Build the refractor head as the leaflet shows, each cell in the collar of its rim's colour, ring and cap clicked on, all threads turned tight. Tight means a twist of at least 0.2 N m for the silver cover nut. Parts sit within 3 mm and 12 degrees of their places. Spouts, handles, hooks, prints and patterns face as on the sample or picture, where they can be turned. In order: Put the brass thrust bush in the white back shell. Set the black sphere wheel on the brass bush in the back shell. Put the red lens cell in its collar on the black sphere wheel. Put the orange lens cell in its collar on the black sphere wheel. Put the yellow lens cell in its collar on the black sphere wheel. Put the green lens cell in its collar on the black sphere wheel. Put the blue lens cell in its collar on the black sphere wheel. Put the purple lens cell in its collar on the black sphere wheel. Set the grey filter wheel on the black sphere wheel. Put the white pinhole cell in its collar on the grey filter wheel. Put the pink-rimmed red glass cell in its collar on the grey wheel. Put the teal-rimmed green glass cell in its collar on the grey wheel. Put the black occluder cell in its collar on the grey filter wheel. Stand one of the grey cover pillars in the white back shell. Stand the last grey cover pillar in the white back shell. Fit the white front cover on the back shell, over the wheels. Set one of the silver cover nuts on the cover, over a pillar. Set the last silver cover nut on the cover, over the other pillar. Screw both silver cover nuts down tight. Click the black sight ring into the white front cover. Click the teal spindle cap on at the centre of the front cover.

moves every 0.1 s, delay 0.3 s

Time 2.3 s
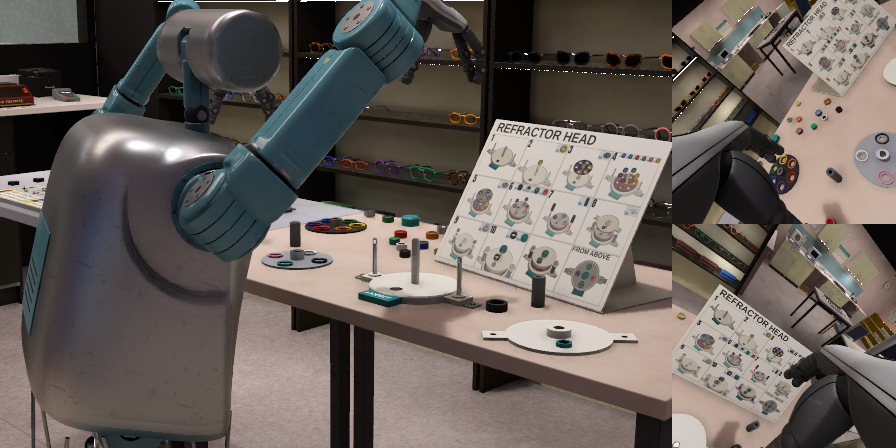C512 R544526667500600500594500533096t515488623i521606624m504606625e515510593 L455553758500600500406500467096t515512623i521394624m504394625e390562753

hold
R500501500
L500501500
Re501497498 Le494496497
Re501494497 Le490493495
R500500500e501492496 Le488491494
Re502492496 L500501500e487491494
Re502491495 Le486489493
Re502489495 Le485487492
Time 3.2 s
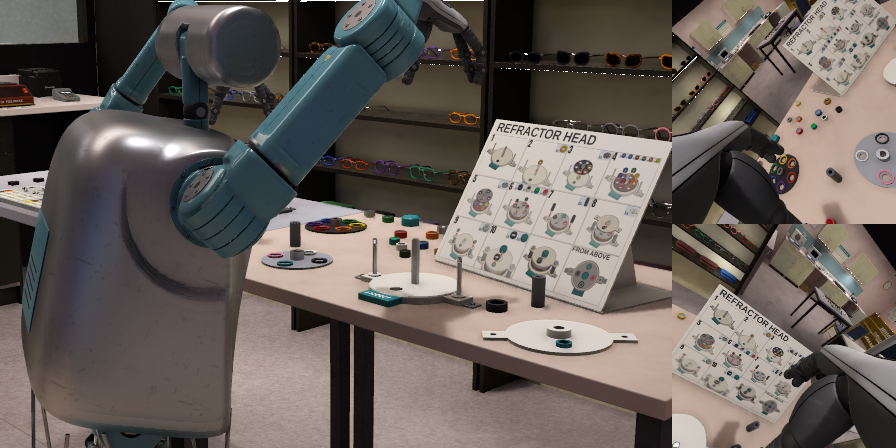C512 R544526667500600500594500533096t515488623i521606624m504606625e515508592 L455553758500600500406500467096t515512623i521394624m504394625e387560751

R500501500e502488495 Le485486492
Re501487495 Le484484491
Re501487495 Le485484491
Re501487495 Le486483492
Re501487495 Le486483492
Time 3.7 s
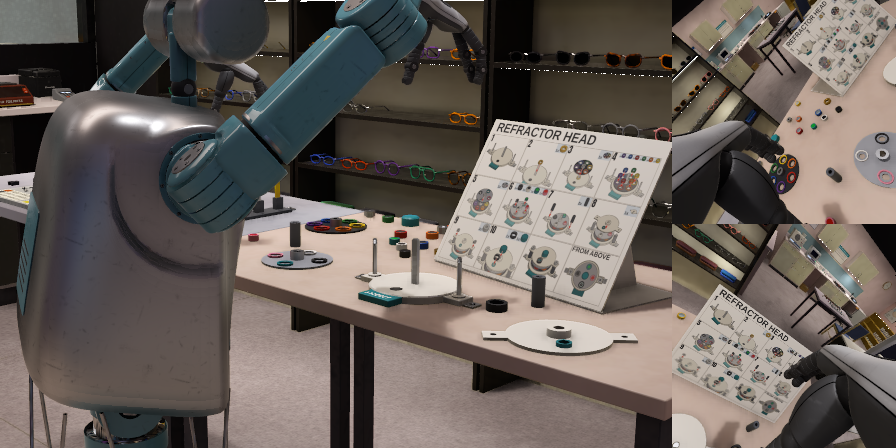C512 R544526667500600500594500533096t515488623i521606624m504606625e516502589 L455553758500600500406500467096t515512623i521394624m504394625e379553747

Re501487496 L500501500e487483493
Re501487496 Le488483493
Re500486496 Le489483494
Re500486497 Le490484494
Re500487497 Le491484495
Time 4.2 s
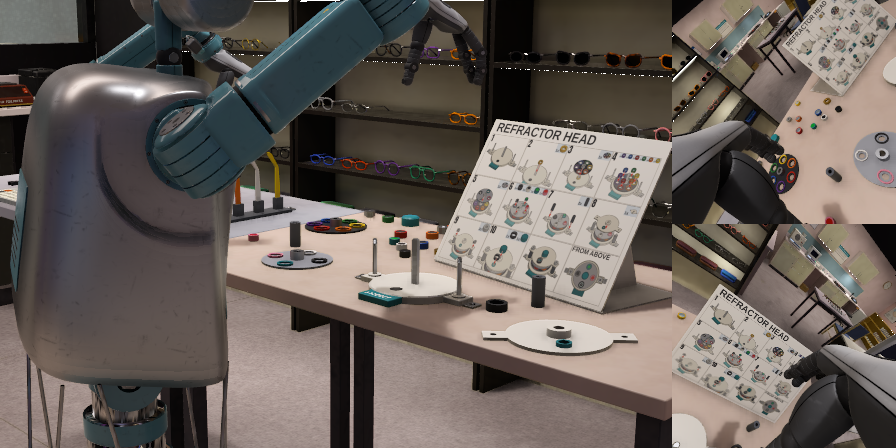C512 R544526667500600500594500533096t515488623i521606624m504606625e516494587 L455553758500600500406500467096t515512623i521394624m504394625e372543743

R500500500e500488497 Le492485495
Re500489498 L500499500e493486496
Re500490498 Le495488497
R500499500e500492498 Le496491497
Re500494499 Le496493498
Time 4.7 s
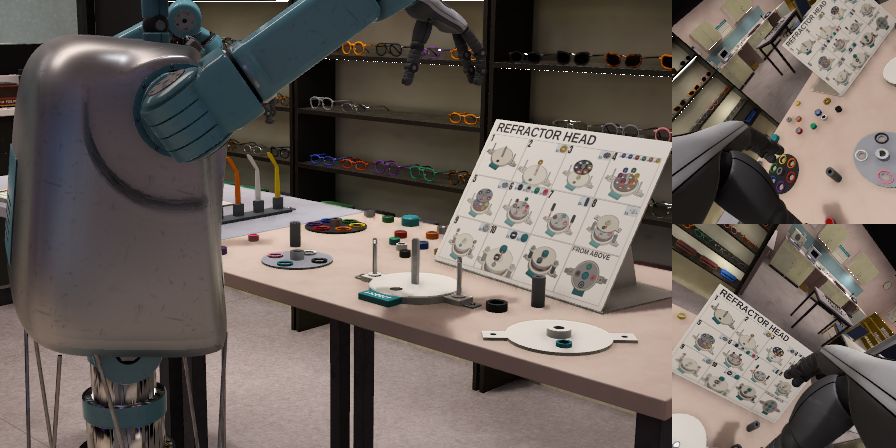C512 R544526667500600500594500533096t515488623i521606624m504606625e516489586 L455553758500600500406500467096t515512623i521394624m504394625e368537741

Re500495499 Le497494498
R499499500 L499499500
hold
hold
hold
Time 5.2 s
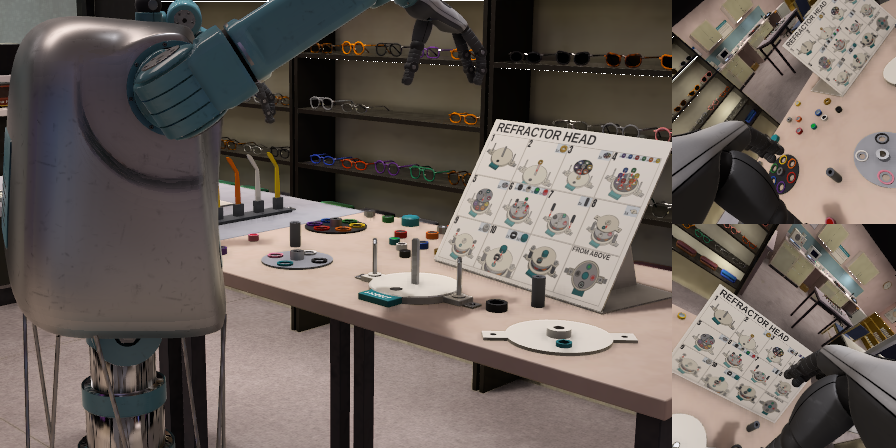C512 R544526667500600500594500533096t515488623i521606624m504606625e516484585 L455553758500600500406500467096t515512623i521394624m504394625e366531740

hold
hold
hold
Li501500500m501500500
Li502500500
Lm502500500
Li502500500
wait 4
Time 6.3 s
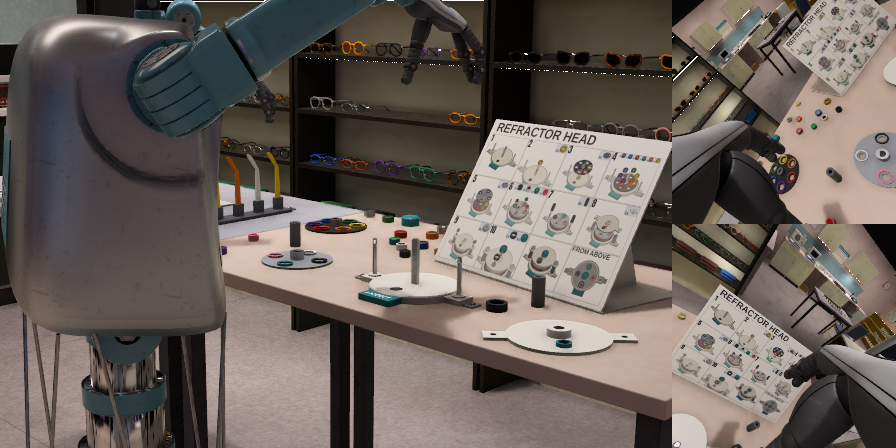C512 R544526667500600500594500533096t515488623i521606624m504606625e516484585 L455553758500600500406500467096t515512623i524395624m506394625e366531740

Le503505501
Le505511502
Le508515503
Le508516503
Le509517503
Le510517503
Le508515502
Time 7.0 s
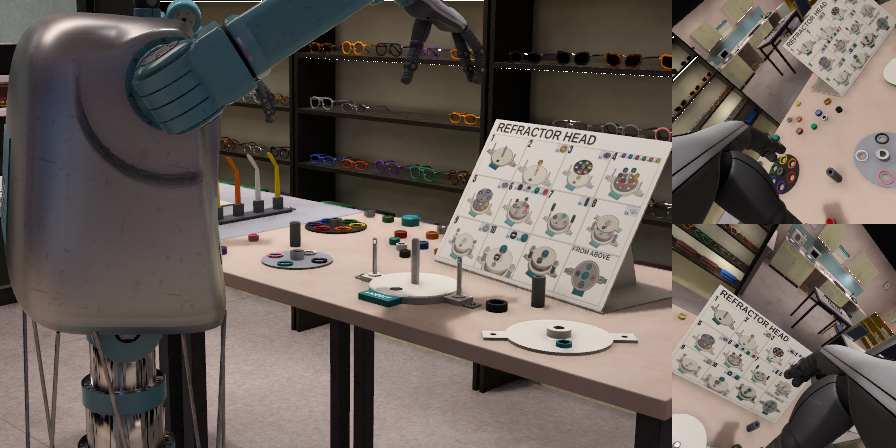C512 R544526667500600500594500533096t515488623i521606624m504606625e516484585 L455553758500600500406500467096t515512623i524395624m506394625e368537741

L500500500
hold
hold
Le503502501
Le508510502
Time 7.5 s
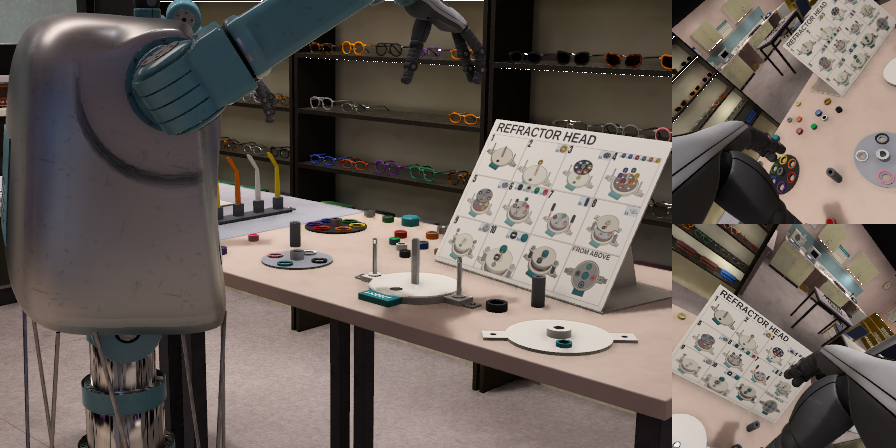C512 R544526667500600500594500533096t515488623i521606624m504606625e516484585 L455553758500600500406500467096t515512623i524395624m506394625e372543741

Le511516502
Le513517502
Le514516502
Le515516502
Le515517501
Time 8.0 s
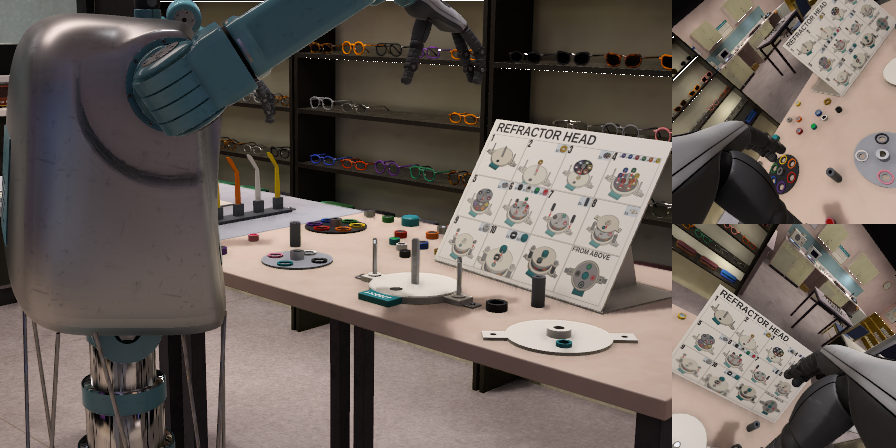C512 R544526667500600500594500533096t515488623i521606624m504606625e516484585 L455553758500600500406500467096t515512623i524395624m506394625e376548742

Le517517501
Le519516501
Le520516501
L501501500t500498501i500506501m500503500e519515500
L509505499500499500500t500492501i500511501m500508500e513508501
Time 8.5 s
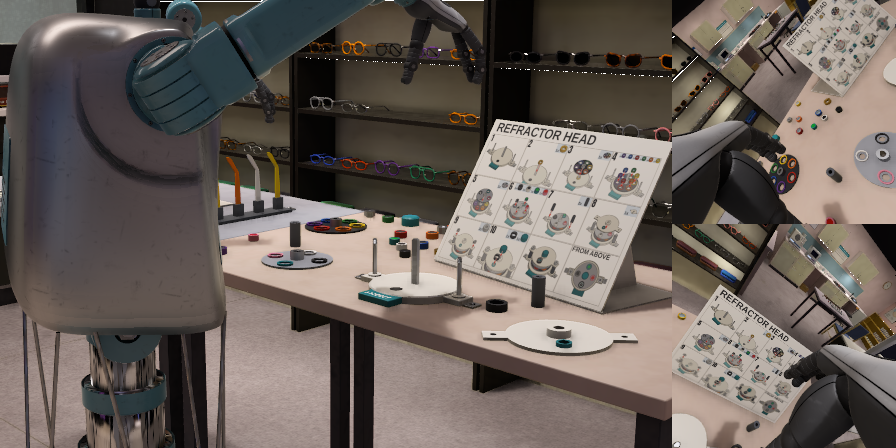C512 R544526667500600500594500533096t515488623i521606624m504606625e516484585 L455553758500600500406500467096t515512623i524395624m506394625e384557743

L518509498500498500500t500488501i500514501m500512500e507501502
L530515496500497500500t500487501i500512500m500512500
L540521495500496500500i500511500m500512500
L545524494500496500500t500495499i500511500m500512500
L547525494500495499500t500497498i500511500m500512500
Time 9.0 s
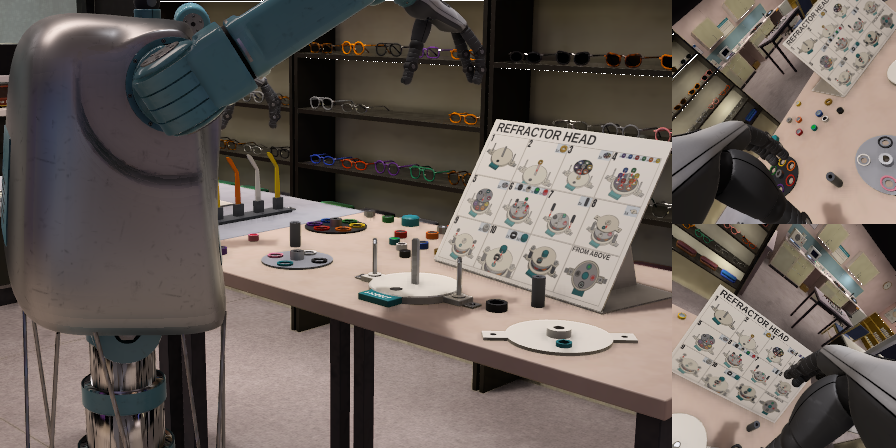C512 R544526667500600500594500533096t515488623i521606624m504606625e516484585 L462557757500600500407500464079t515502625i524409626m506405625e391560744

L547525494500495499500t500493499i500510500m500512500
L547525494500496499500t500490500i500505500m500507500e523484513
L547525495500495499500t500489500i500504500m500505500e532495509
L548526495500495499500t500499500i500501500m500501500e541513501
L548526494500495499500t500489499i499508499m500507499
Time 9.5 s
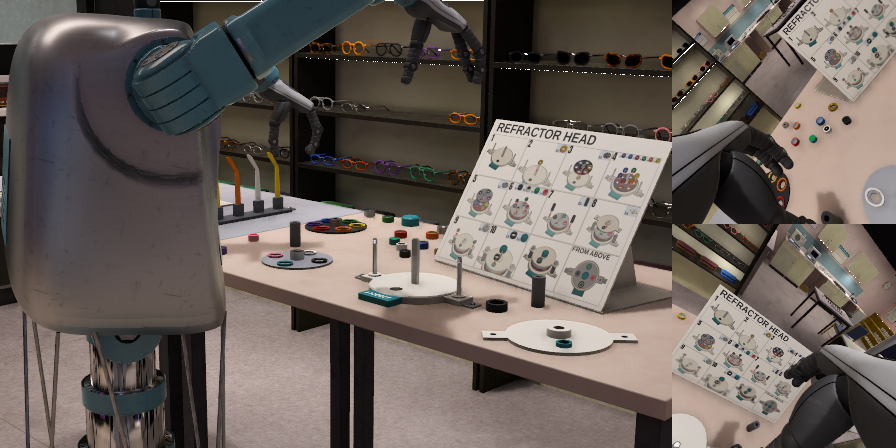C512 R544526667500600500594500533096t515488623i521606624m504606625e516484585 L486570754499600500410499457052t515491624i524424626m506423625e399551751

L548525493500496499500t500499500i500501500m500502500
L548524493500496499500t500495500
L548525493500495499500
L548526494500495499500t500498500i500498500
L548526494500495499500
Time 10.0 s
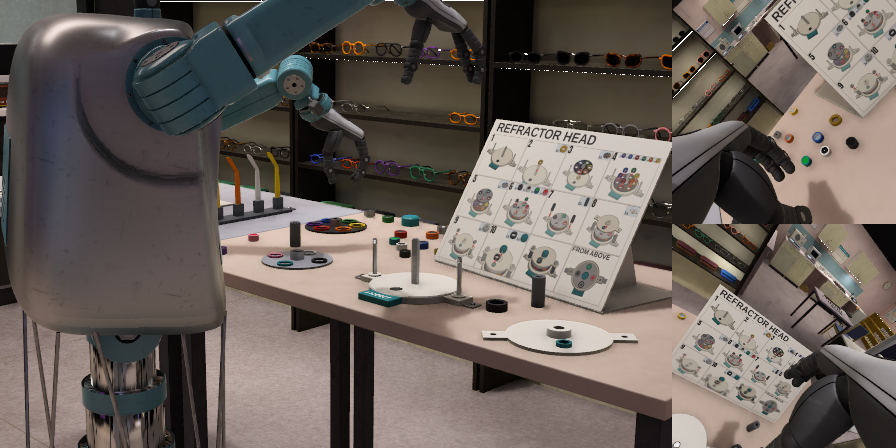C512 R544526667500600500594500533096t515488623i521606624m504606625e516484585 L511583751499600500414499449040t515482624i524428625m506427625e423561747

L548525494501495499500
L547525494501496499500
L544523494500496499500
L540521494500496499500
L534518495500497499500
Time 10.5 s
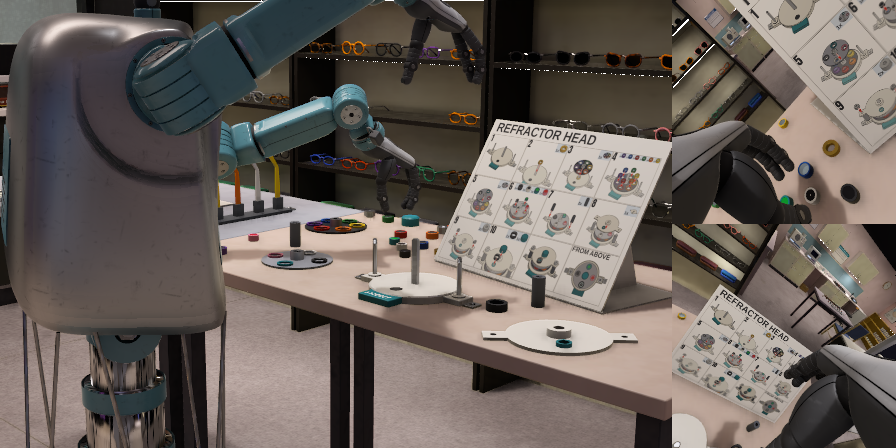C512 R544526667500600500594500533096t515488623i521606624m504606625e516484585 L537597748499600500419499442040t515481624i524426625m506426625e446566735

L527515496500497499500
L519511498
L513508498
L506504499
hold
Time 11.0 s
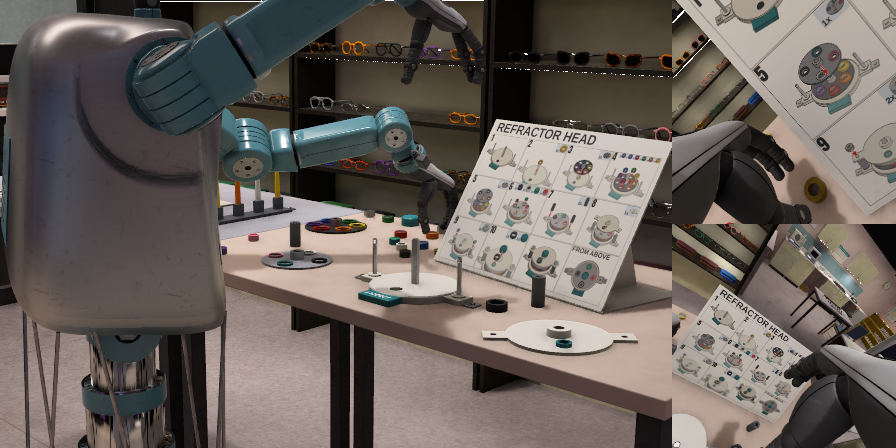C512 R544526667500600500594500533096t515488623i521606624m504606625e516484585 L553605745500600500422499437040t515481624i524426625m506426625e461564725

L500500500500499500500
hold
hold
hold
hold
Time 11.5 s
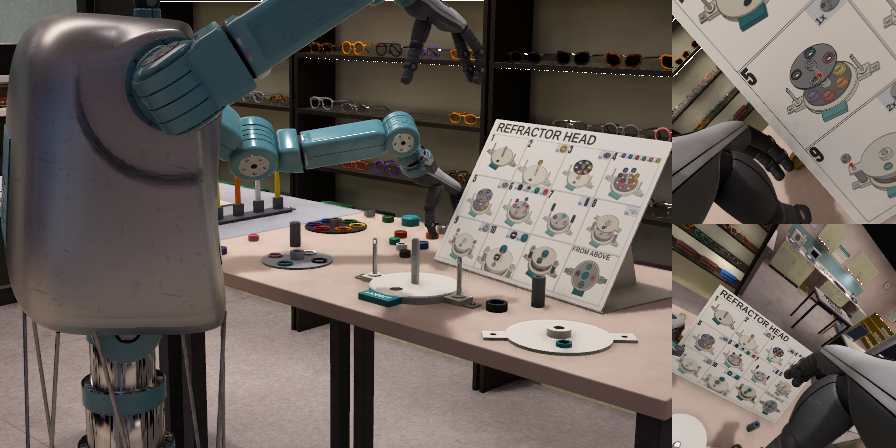C512 R544526667500600500594500533096t515488623i521606624m504606625e516484585 L555606745500600500423500437040t515481624i524426625m506426625e463563724

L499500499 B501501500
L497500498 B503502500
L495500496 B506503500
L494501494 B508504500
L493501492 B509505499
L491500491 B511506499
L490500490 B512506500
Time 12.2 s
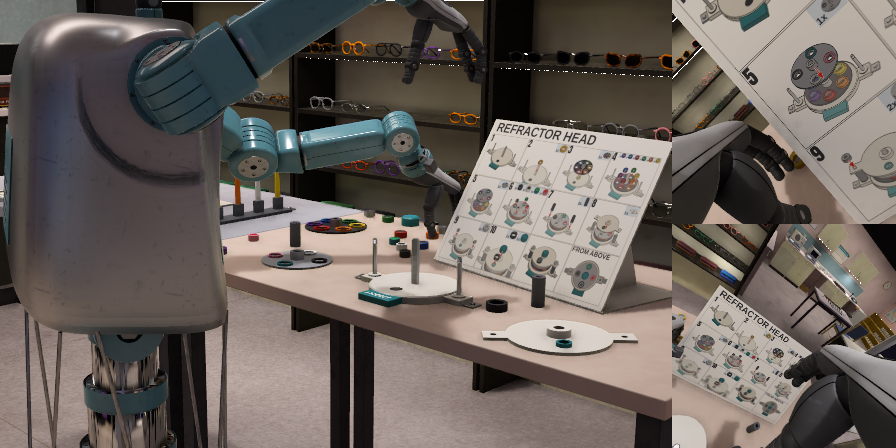C512 R545526669500600500594500533096t515488623i521606624m504606625e518484587 L554606745500600500423500436040t515481624i524426625m506426625e463565726

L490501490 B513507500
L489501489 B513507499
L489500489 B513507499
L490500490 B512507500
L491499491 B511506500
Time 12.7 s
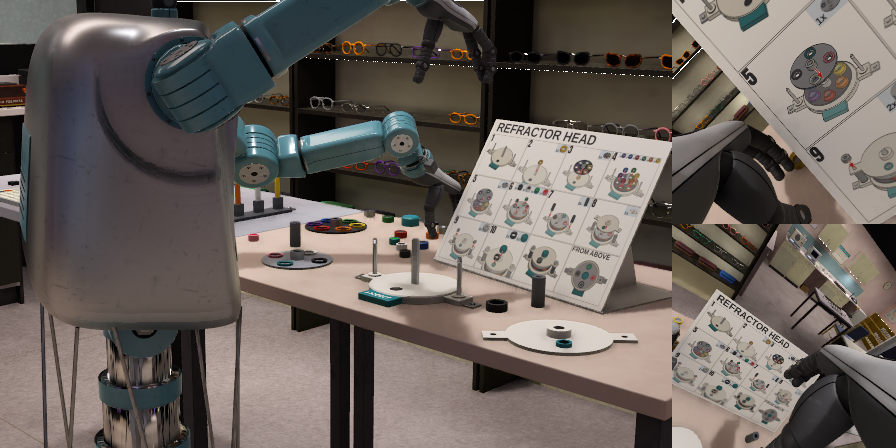C512 R550526674500600500595500533096t515488623i521606624m504606625e523484592 L555606745500600500423500437040t515481624i524426625m506426625e463569733

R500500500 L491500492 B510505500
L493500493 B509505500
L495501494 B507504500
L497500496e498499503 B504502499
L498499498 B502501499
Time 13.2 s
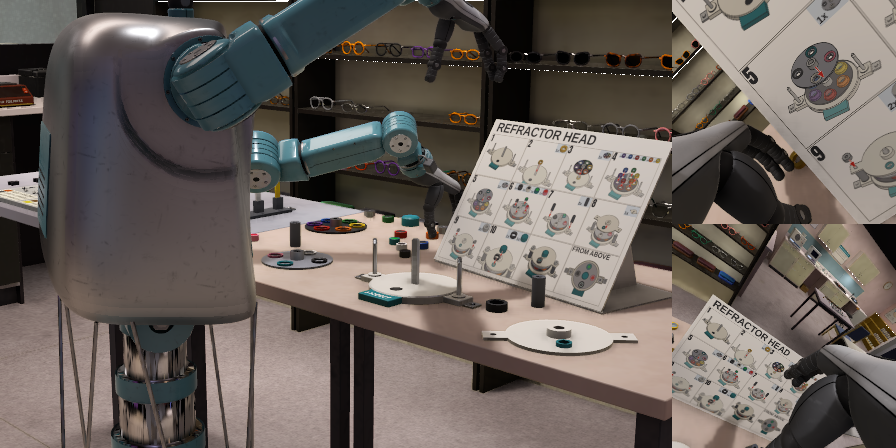C512 R555526679500600500595500533096t515488623i521606624m504606625e528484597 L554606745500600500423500437040t515481624i524426625m506426625e464572738

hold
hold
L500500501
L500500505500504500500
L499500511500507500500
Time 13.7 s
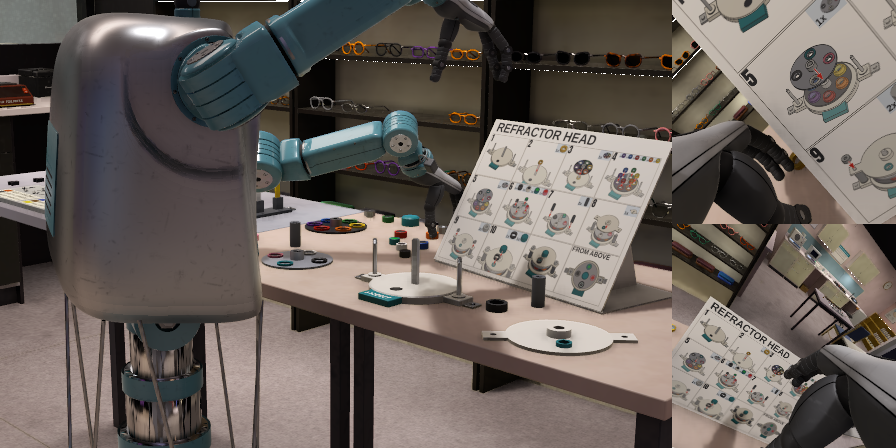C512 R556526680500600500595500532096t515488623i521606624m504606625e528484598 L555606745500600500422500437040t515481624i524426625m506426625e464572740

L499500515500509500500
L500500517500510500500
L503499518500511500500
L506499517500512499500
L512500513500513499500
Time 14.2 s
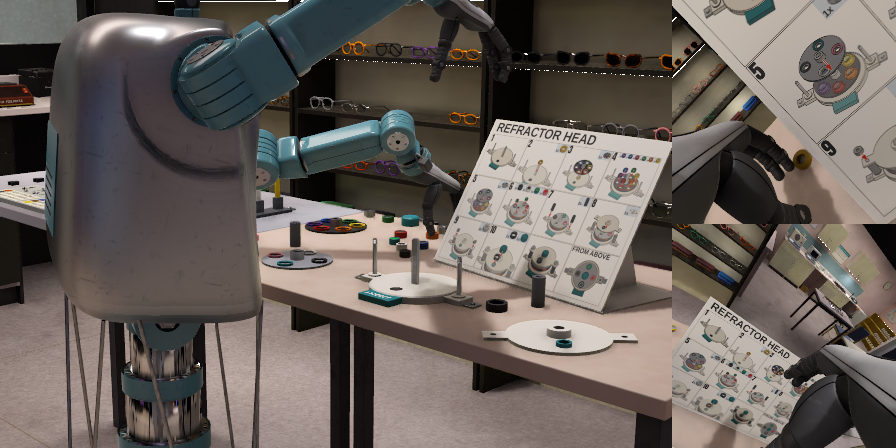C512 R556526680500600500595500532096t515488623i521606624m504606625e528484598 L554606750500600500416500445040t515481624i524426625m506426625e462570744

L517500508500513500500
L518500501500512500500
L517499495500511500500
L515499493500511500500
L514499492500510499500
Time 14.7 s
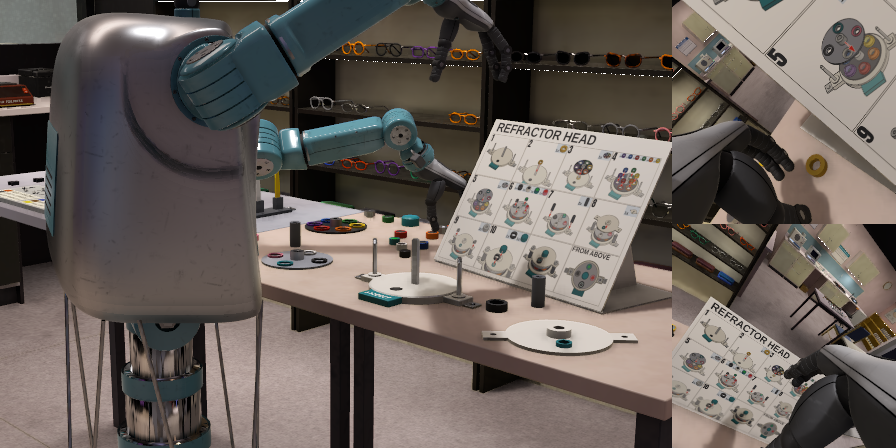C512 R556526680500600500595500532096t515488623i521606624m504606625e529484598 L560606757500600500406500466040t515481624i524426625m506426625e466565745

L511500493501507499500
L507500495501505500500
L503500498500503500500
L501500499
hold
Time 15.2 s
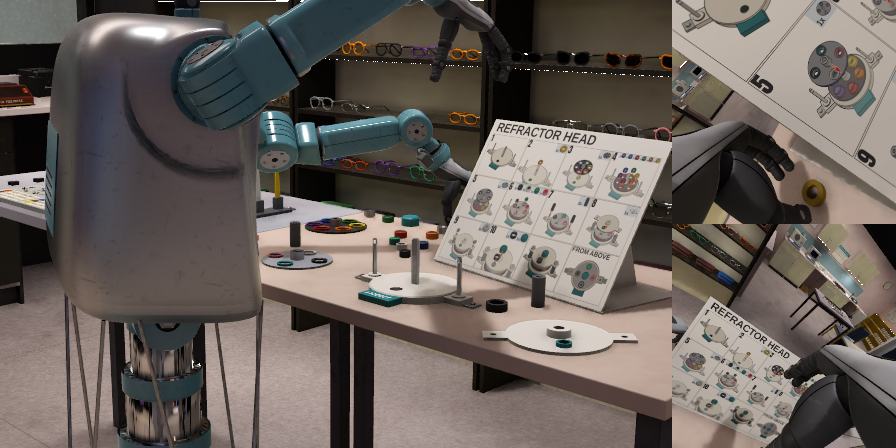C512 R556526680500600500595500532096t515488623i521606624m504606625e528484598 L567606753500600500402500483040t515481624i524426625m506426625e472562742

hold
L501508500
L501516499
L501521499
L500521499500500499500
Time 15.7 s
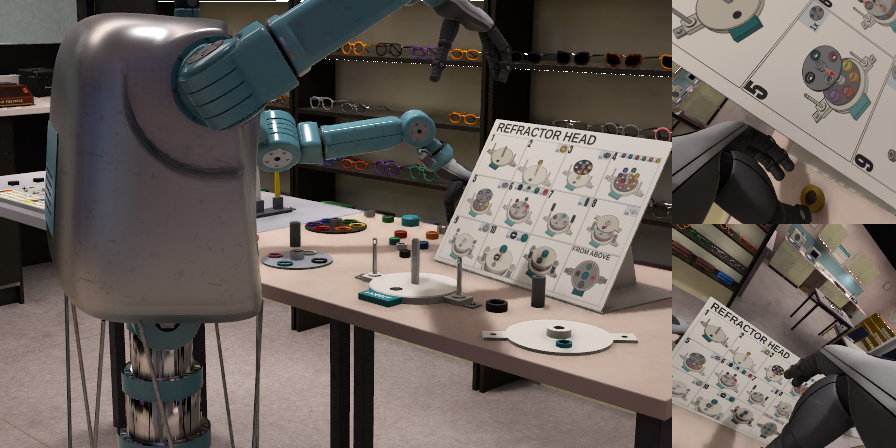C512 R556526680500600500595500532096t515488623i521606624m504606625e529484598 L568607753500600500401500484040t515481624i524426625m506426625e472562742

L500517500
L500511500
L500506500
Lt500498500
hold
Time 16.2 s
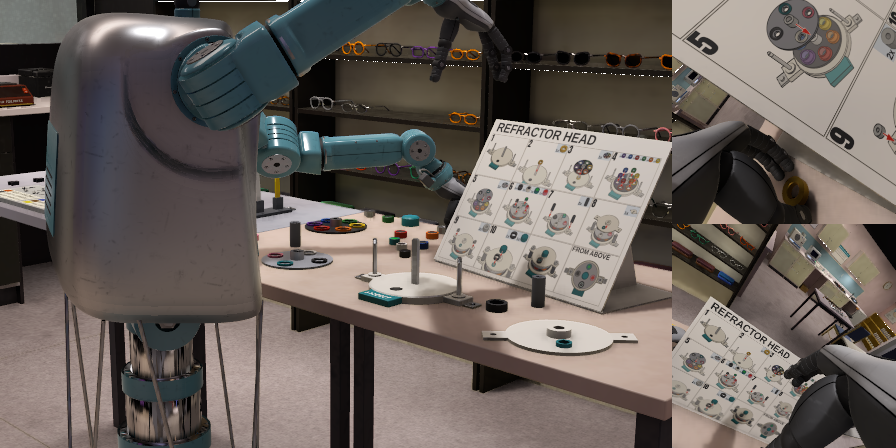C512 R556526680500600500595500532096t515488623i521606624m504606625e529484598 L568615752501600500401501484041t515482624i524426625m506426625e473565739

hold
Lt500496500i500503500m500503500
Lt500495500i500505500m500505500
Li500505500
Lt500495500i500505500m500505500
Lt500494500i500505500m500505500
Li500505500m500505500
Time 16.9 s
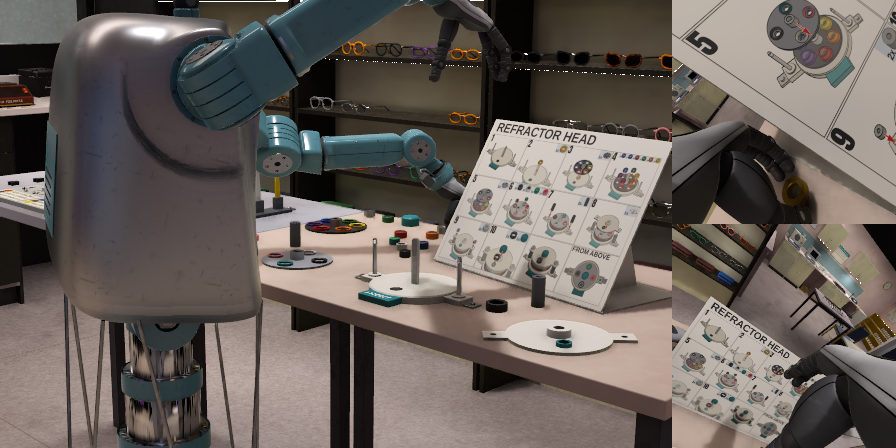C512 R556526680500600500595500532096t515488623i521606624m504606625e529484598 L568615752501600500401501484037t515481624i524429626m506430625e473564739

Lt500494500i500506500m500505500
Lt500493500i500506500m500505500
Lt500492500i500506500m500505500
Lt500491499i500506500m500505500
Lt500495499i500501500m500505500
